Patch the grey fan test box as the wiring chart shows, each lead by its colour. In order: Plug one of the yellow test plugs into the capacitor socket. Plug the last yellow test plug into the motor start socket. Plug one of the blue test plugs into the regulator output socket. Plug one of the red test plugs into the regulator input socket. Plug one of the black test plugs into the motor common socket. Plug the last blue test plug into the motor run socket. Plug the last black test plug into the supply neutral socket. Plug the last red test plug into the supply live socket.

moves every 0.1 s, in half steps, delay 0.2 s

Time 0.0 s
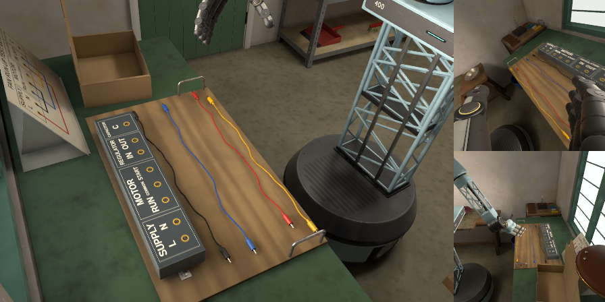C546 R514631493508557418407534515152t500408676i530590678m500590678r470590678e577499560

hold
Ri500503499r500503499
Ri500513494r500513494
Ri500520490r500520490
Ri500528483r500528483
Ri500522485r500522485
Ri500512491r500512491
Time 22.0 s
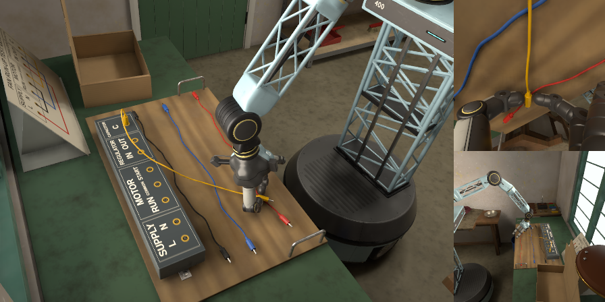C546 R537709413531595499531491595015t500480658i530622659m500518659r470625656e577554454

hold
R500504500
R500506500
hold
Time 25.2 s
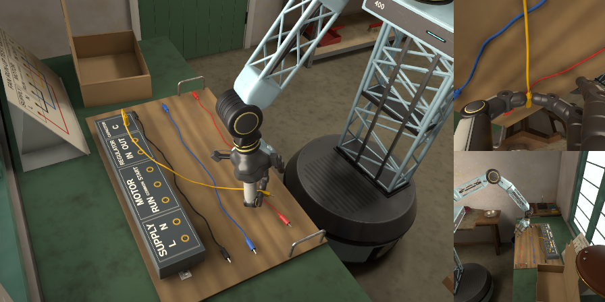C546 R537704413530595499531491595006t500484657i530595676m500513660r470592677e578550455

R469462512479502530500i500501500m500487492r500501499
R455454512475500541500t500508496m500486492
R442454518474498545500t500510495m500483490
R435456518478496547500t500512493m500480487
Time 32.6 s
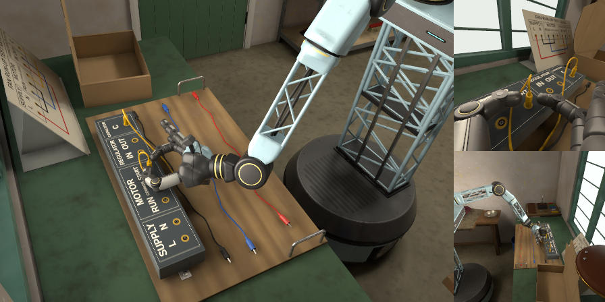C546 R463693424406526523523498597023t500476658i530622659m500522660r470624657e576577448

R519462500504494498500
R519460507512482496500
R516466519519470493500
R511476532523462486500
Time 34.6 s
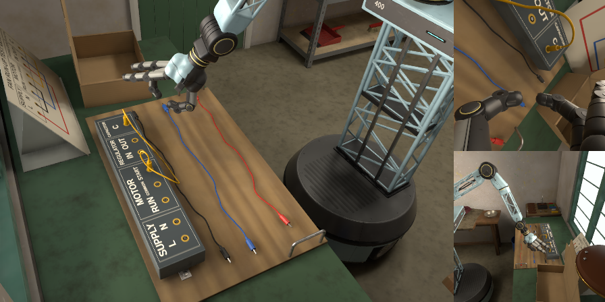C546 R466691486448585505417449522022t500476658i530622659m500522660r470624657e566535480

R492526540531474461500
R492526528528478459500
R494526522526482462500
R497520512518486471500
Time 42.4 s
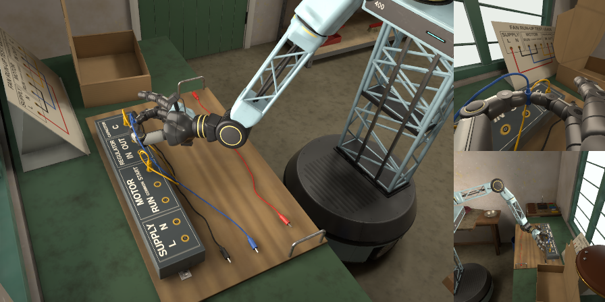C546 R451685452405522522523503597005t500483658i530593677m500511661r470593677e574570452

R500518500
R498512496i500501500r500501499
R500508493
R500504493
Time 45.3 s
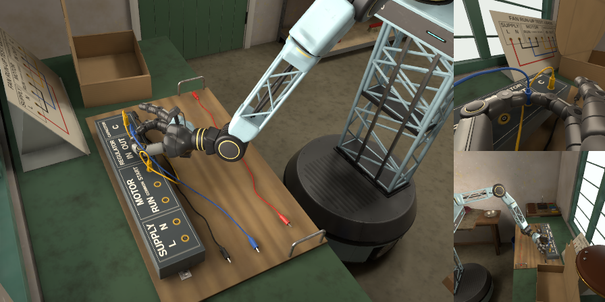C546 R450695451405520522523505597004t500484658i530594676m500511662r470594676e572581451

R503498499
hold
hold
Rt500515490i500503498m500475482r500503499
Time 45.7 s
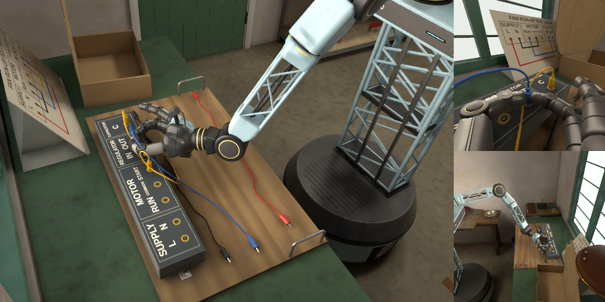C546 R450695451405521522523504597004t500483658i530594676m500511662r470594676e572580451

Rt500507495i500515492m500488490r500515493
Rt500496500i500517490m500505497r500521488
Rt500492501i500522486m500511498r500521487
Rt500491501i500518487m500512499r500516489
Rt500494500i500513490m500508501r500511491
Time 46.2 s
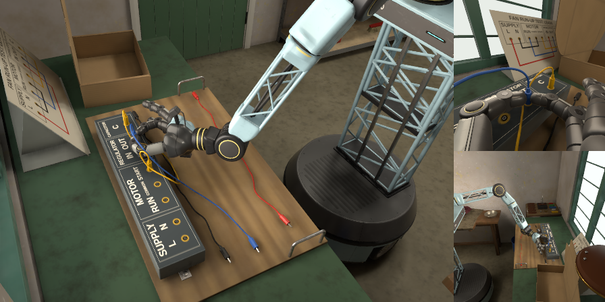C546 R450695451405521522523504597007t500482658i530608669m500512659r470610668e572580451

Rt500498499
Rr500504496
R502496501r500505496
R506488499
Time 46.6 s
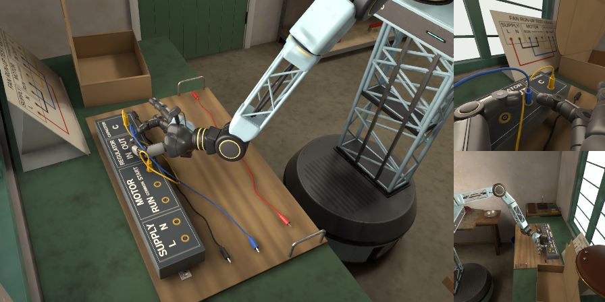C546 R450695451405521522523505597023t500476658i530624657m500522660r470621660e572580451

R514474497500498500500r500503497
R524460496503496499500
R531444500509492494500
R535434508518484486500e534406498
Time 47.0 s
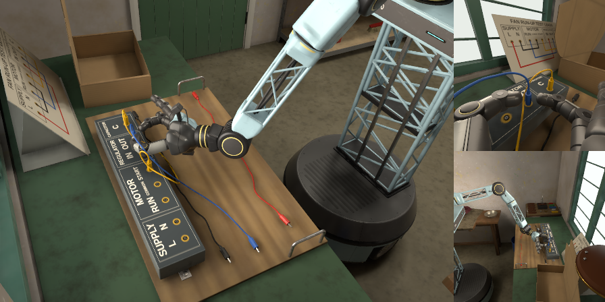C546 R453691451404521521522504597023t500476658i530624657m500522660r470625657e573577450

R538434519527476479500
R540442527535472474500
R535452538540470470500
R534458547541470469500
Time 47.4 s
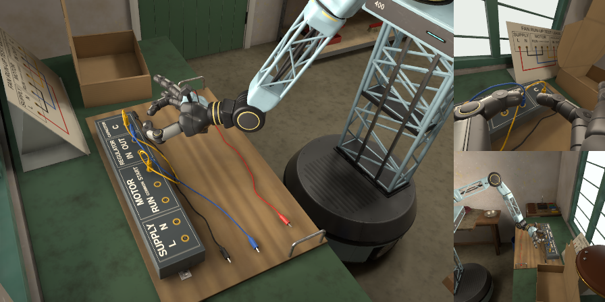C546 R461678452405529511508487599023t500476658i530624657m500522660r470625657e580559450

R534466556542470470500
R533474561542472470500
R530482566542472470500
R530488570544472471500
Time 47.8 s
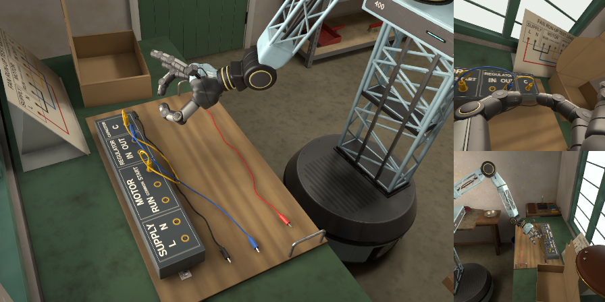C546 R468670462412547502480459589023t500476658i530624657m500522660r470625657e584538457

R529494575546472472500
R529502575546472472500
R528508576543470472500
R527514578542468474500
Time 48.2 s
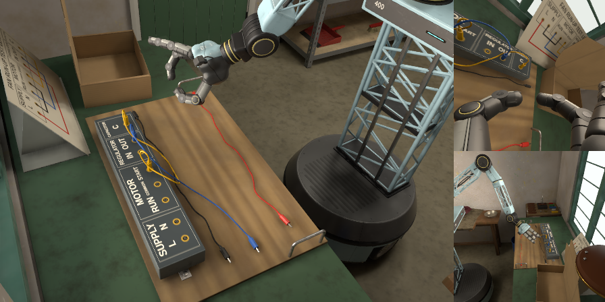C546 R475668477423563502453440564023t500476658i530624657m500522660r470625657e586526465

R523520578541466476500
R523526573540466473500
R521532569538466472500
R518536565536464473500
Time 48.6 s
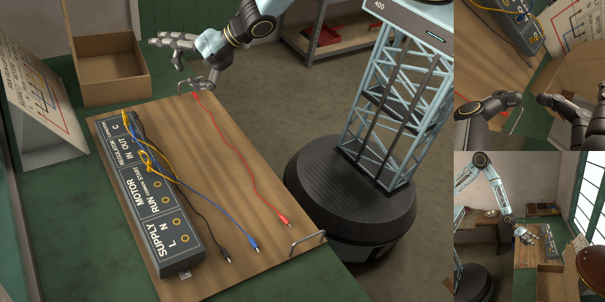C546 R481672493434575506429435529023t500476658i530624657m500522660r470625657e584521471

R517542560534462472500
R514548553532462468500
R511552547529464464500
R508554540527466460500
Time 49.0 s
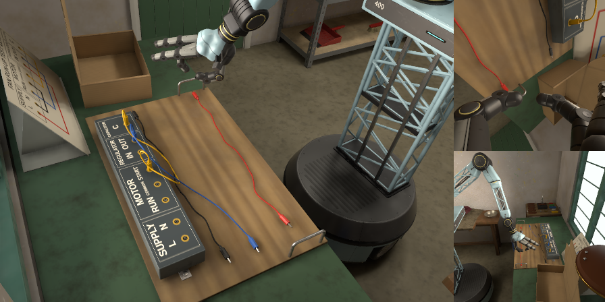C546 R486682508450586512413452486023t500476658i530624657m500522660r470625657e574522481

R504556531523468463500
R502558523519472465500
R503552514513480471500
R501538506508488479500
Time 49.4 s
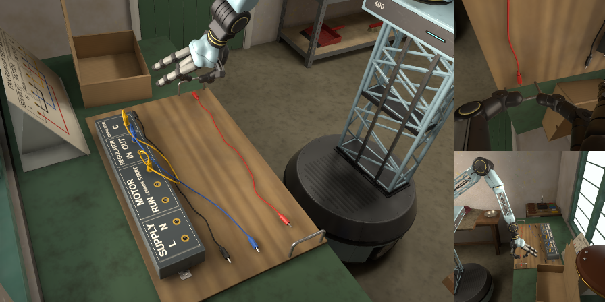C546 R488693515468593518411477461023t500476658i530624657m500522660r470625657e565526492

R501522503505494489500
hold
R500502500
hold
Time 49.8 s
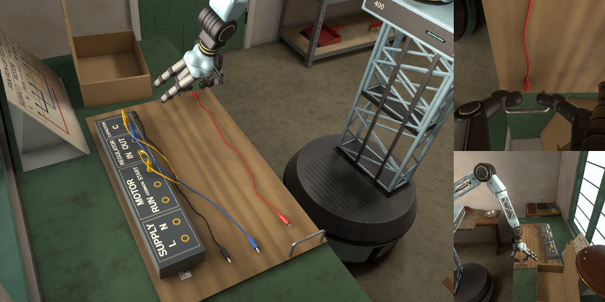C546 R488700517479595522413492452023t500476658i530624657m500522660r470625657e556532500

hold
R503516499
R503530499
R501542498
R499542497
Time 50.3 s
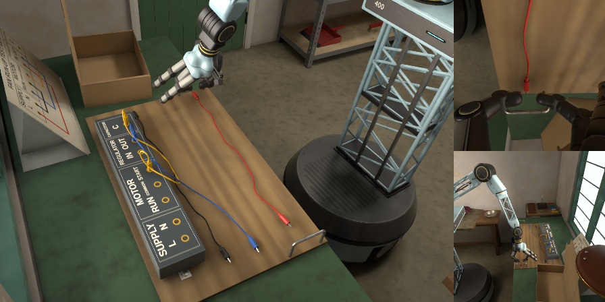C546 R488702517479595522412492453023t500476658i530624657m500522660r470625657e555535499

R503532499
R500518500
hold
hold
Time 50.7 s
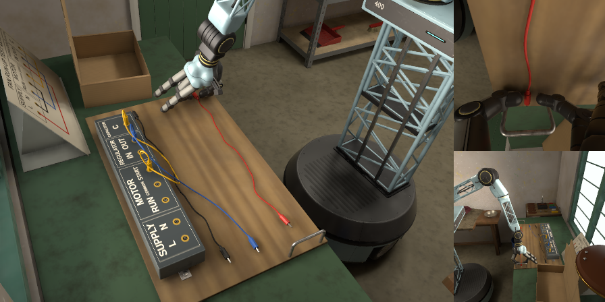C546 R488710516479595522412492453023t500476657i530624657m500522660r470625657e553540497

R498506499t500499502
hold
Rt500500502m500499500
Rt500503501m500495500
hold
Rt500503501m500495500
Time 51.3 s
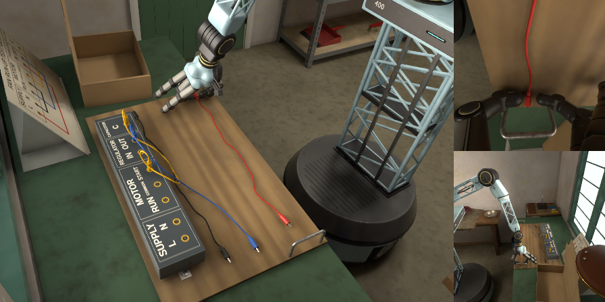C546 R488710516480595522412492452022t500476656i530624657m500522660r470625657e553540497

Rt500503501m500495500
Rt500502502m500495501
Rt500502501m500495500
Rt500503502m500495500
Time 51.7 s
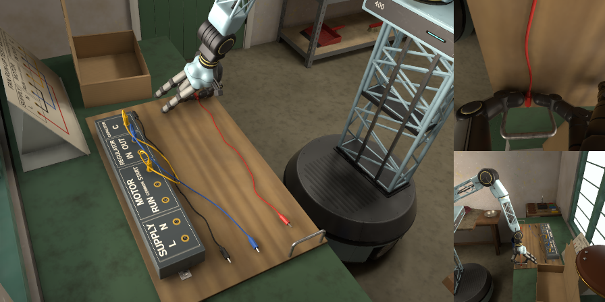C546 R488710516479595522412492452014t500479656i530624657m500516660r470625657e553540497

Rm500495500
Rt500499501m500498499r500499501
Rt500500499i500496503m500496497r500496504
Rt500502499i500493506m500493495r500493506
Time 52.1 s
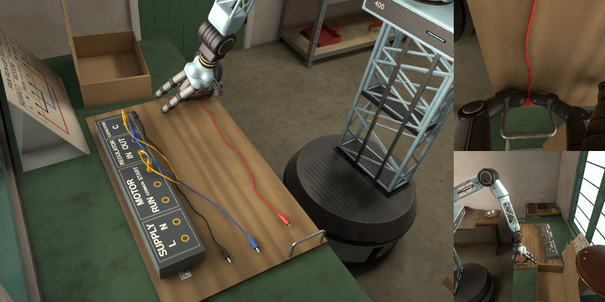C546 R488710516479595522412492452007t500482657i530624657m500512661r470625657e553540497

Ri500492506r500493506
Rt500504500i500492506m500493497r500492506
Ri500492506r500492506
Ri500492505r500492506
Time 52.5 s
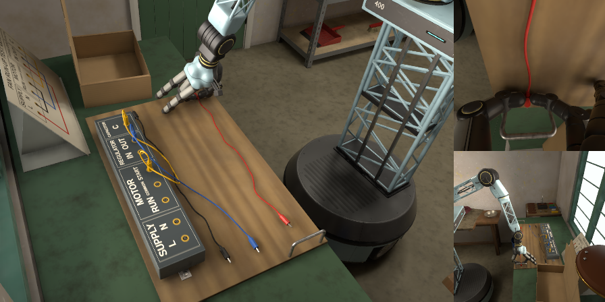C546 R488710516479595522412492452006t500481656i530619662m500511659r470619662e553540497

Ri500492505m500493496r500492505
R500504500t500506498i500492505m500490495r500492505
R500498500t500511495m500483489r500495503
R500490500t500515492i500493505m500476484r500495503
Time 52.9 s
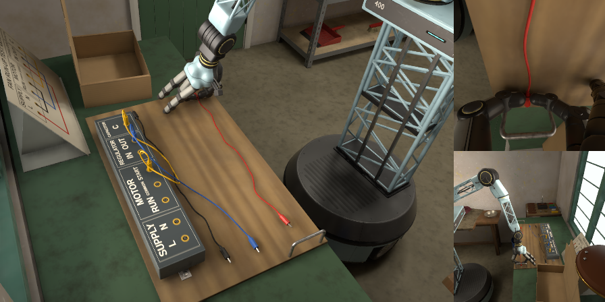C546 R488710516479595521412491453006t500481656i530614664m500511660r470610669e553540497

R500478500i500492505r500495503
R500470500500502500500i500492505m500476485r500495503
R500476500496504507500t500511494i500492505m500481488r500495503
R501484498491504515500t500508496i500492504m500487492r500495502
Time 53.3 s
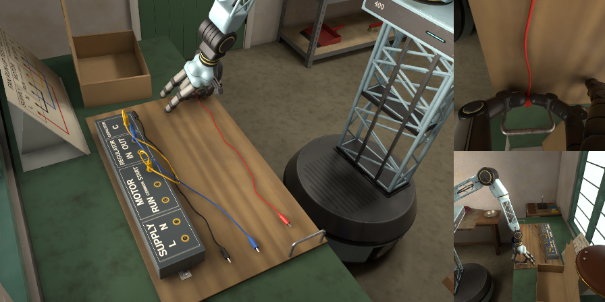C546 R488708516479595521412491453005t500482657i530608669m500511660r470603673e554538497

R501486494483508527500i500492504m500486492r500498501
R502482489477512540500t500510495i500492504m500484490r500499500
R500480486473516547500t500509496m500486492r500498501e545520401
R497480482472518549500t500510495m500484490r500498500e542534401
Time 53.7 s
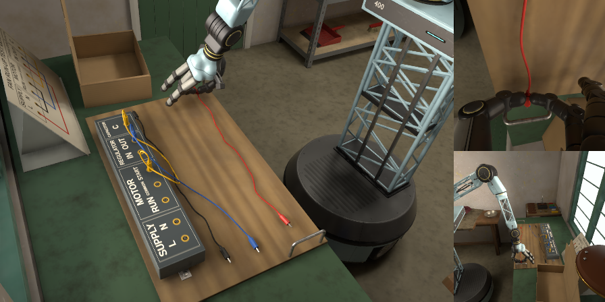C546 R488703515469594516412478457005t500482657i530598674m500510661r470597676e558534493

R494480480472520549500t500512493i500499500m500481488e535546409
R491480473472522549500t500513492i500501500m500479486r500498500e531556416
R489478465473524547500t500515491m500477484r500499500
R488478459473526547500t500516490m500475482
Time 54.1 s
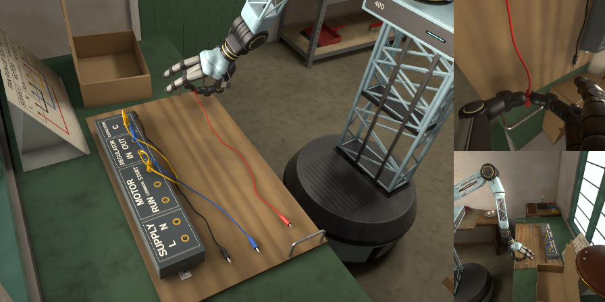C546 R487699512441581504421443477005t500482658i530593677m500510661r470595676e566540475

R485478453472528546500
R483478445471530543500
R478478437469532539500
R477476431467532538500
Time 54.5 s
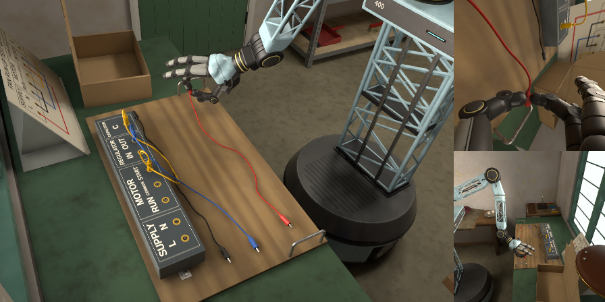C546 R484694503419558503442419505005t500482657i530595677m500510661r470594676e572550461

R472476424465532537500
R470476420463532533500
R468478414460532530500
R468478412459532529500
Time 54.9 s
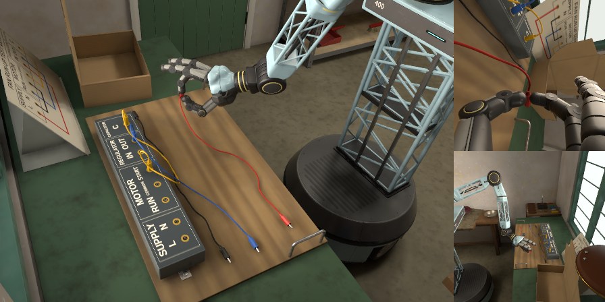C546 R478688489408537513470412537005t500482657i530595677m500510661r470594676e578557452

R466480411459530529500
R466482411458530526500e507528485
R464484414456528525500
R465484417456528525500
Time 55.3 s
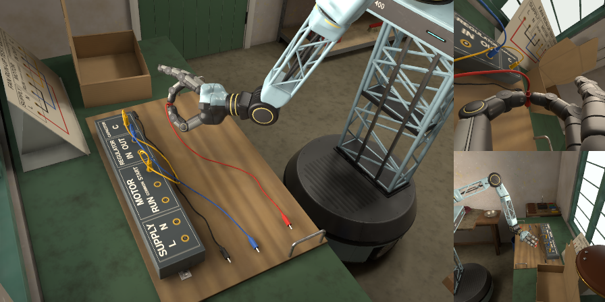C546 R471683471406523526500425566005t500482657i530595677m500510661r470594676e581561448

R466492425457530523500
R470496430457530523500
R472500438457530523500
R473502448459530521500m500473481
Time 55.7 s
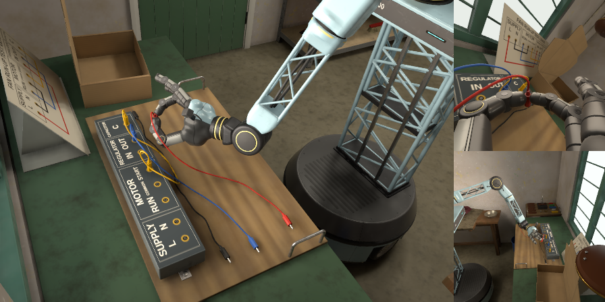C546 R463680454410517541528451583005t500482657i530595677m500510661r470594676e579568447

R476508459459530517500
R481512467461530513500
R486512477470524510500
R490510486481516507500
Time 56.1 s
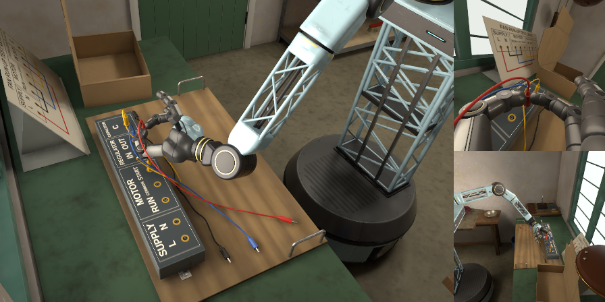C546 R458681443419519556554484583005t500482658i530595677m500510661r470594676e574579449

R496506495491506504500
Rt500516491i500499500m500475482
Rt500512494i500498501m500480487r500497501
Rt500509496i500497501m500485491r500496502
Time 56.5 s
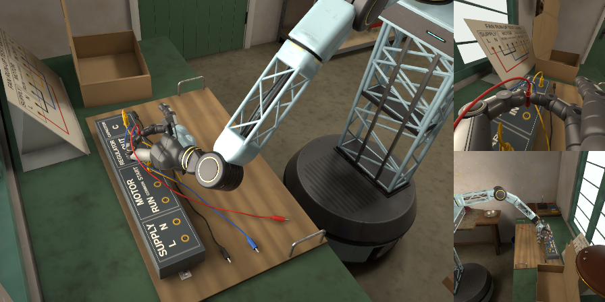C546 R456683440426524563565500576005t500482658i530595677m500510661r470594676e571587451

Rm500486492r500498501
Ri500500499r500501500
Ri500502499
R498504499498502499500
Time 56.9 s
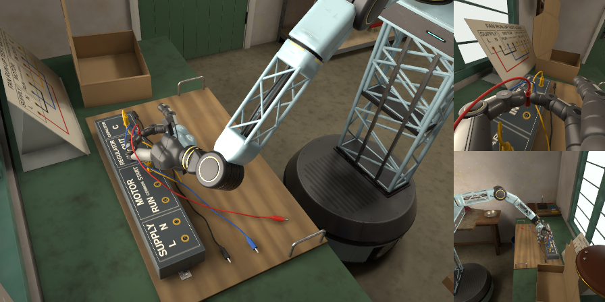C546 R456683440426525562564500576005t500483658i530591678m500510661r470591677e571586451

R498510499497502498500
R499518502496500495500
R501522503494500494500m500485491r500502499
R501522503496500495500
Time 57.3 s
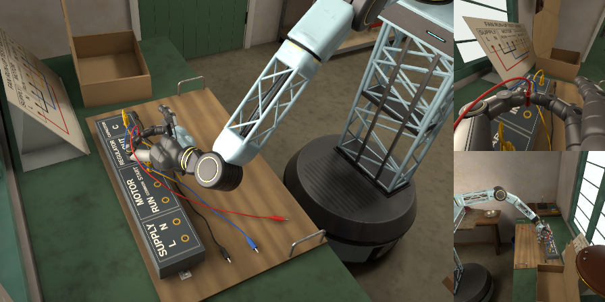C546 R456685440427527563565500576005t500483658i530594677m500510661r470593677e570587452

R499518502498500496500
R499510502
R499504502
R499506502
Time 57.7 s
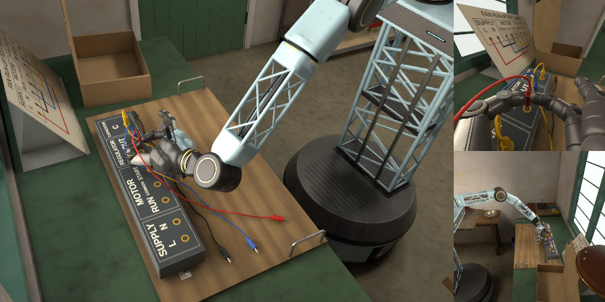C546 R456689440428530562565500576005t500483658i530594677m500510661r470594676e569588452

R496508502
R496508502
R500504500
R503504499
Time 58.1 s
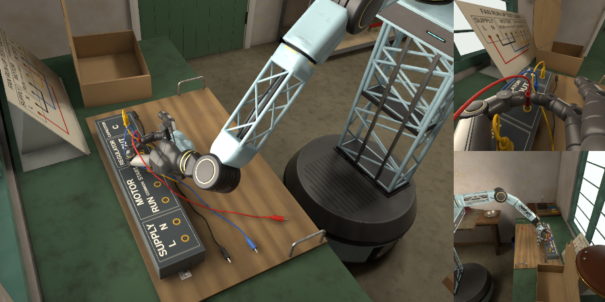C546 R455690440428530562565500576005t500483658i530594677m500510661r470594676e569590453

hold
R503504499i500501500m500484490
Rt500511494m500482489
Rt500513493m500479487
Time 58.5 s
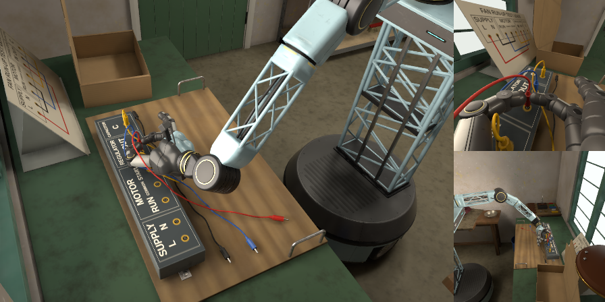C546 R455690440428530562565500576005t500483658i530594677m500510661r470594676e569590453

Rt500514492m500477485
Rt500516490m500475482
Rt500517489m500472480
R501504498
R503506499
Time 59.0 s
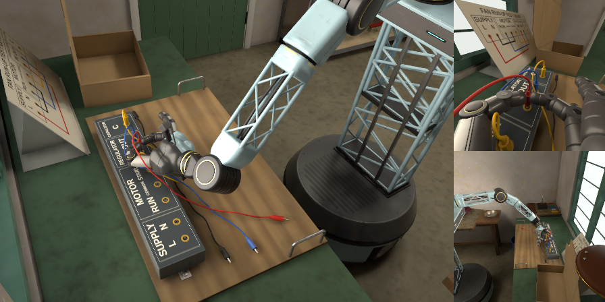C546 R456690440427530562565500576005t500483658i530595677m500510661r470594676e569590453

R504510498
R504514498
R503516499
R501514498
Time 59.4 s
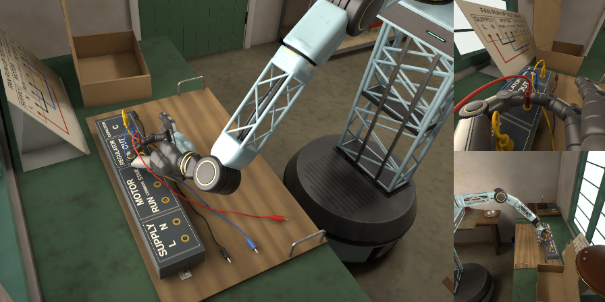C546 R456691440428530562565500576004t500483658i530595677m500510662r470594676e569591453

R501516498
R503518499
R503518499
hold
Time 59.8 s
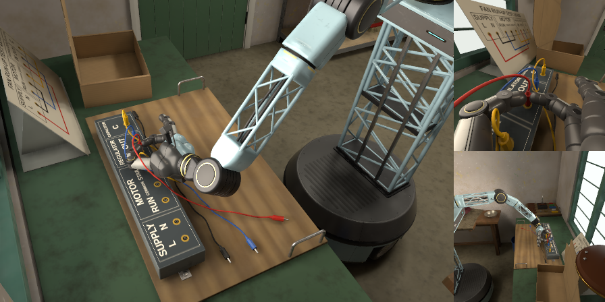C546 R456692440427530562565501576004t500483658i530595677m500510662r470594676e569593453

R503510499
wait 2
R503504499
R503500499
R503498499
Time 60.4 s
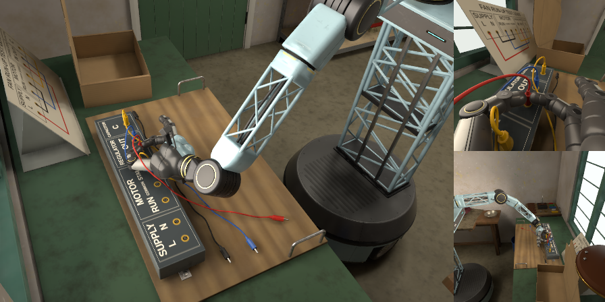C546 R456693440427530562565501576004t500483658i530595677m500510662r470594676e569593453

hold
hold
Rt500516490i500503498m500475481r500503499
Rt500507495i500514492m500489490r500513493
Rt500497500i500517491m500505497r500519489
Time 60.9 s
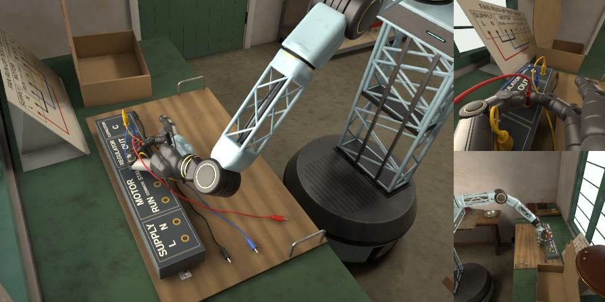C546 R456693440427530562565500576004t500483658i530595677m500510662r470594676e569593453

Rt500493501i500521487m500511498r500522486
Rt500492501i500517488m500513500r500519486
Rt500494500m500509501
Rt500498499i500507494
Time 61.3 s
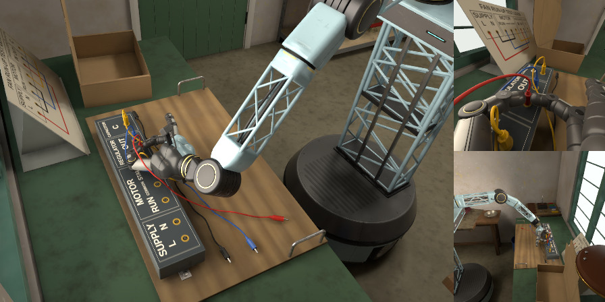C546 R456693440428530562565500576010t500481658i530613667m500514659r470612666e569593452

Rm500500501
R500496500m500499500
R501488498
R507474493500498500500
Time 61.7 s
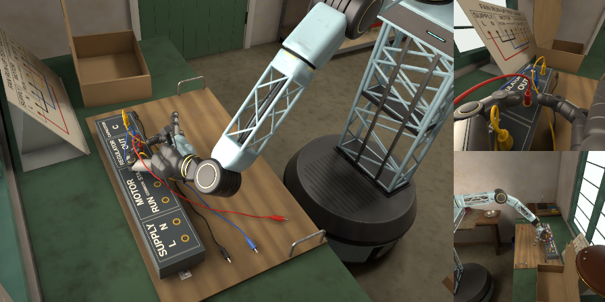C546 R456693440428530562565500576023t500476658i530624658m500522660r470624657e569593453

R516458486501492498500e519442488
R525446478500482496500e528410485
R536442473503470492500e537388485
R540446470506460487500
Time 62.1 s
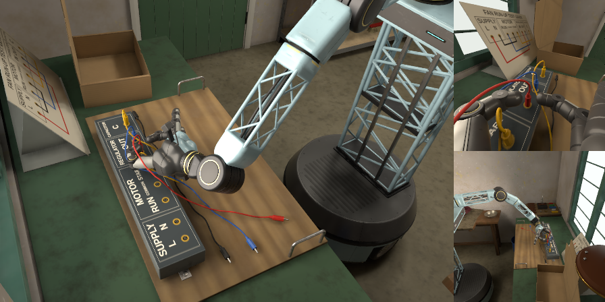C546 R458687438425531559561500579023t500476658i530625657m500522660r470624657e573581450

R538452477509452485500
R533454485513450482500
R528458496518450483500
R519462507522452483500
